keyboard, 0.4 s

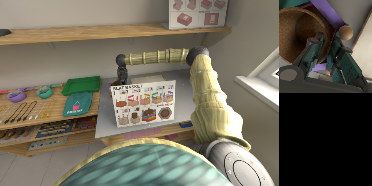R -146 563 629, -8 100 -2, 98 8 17, 20. Base. Head -20 47. Camera 656, 0 73 68, 100 0 0

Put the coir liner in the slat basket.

> d1 r13 z6
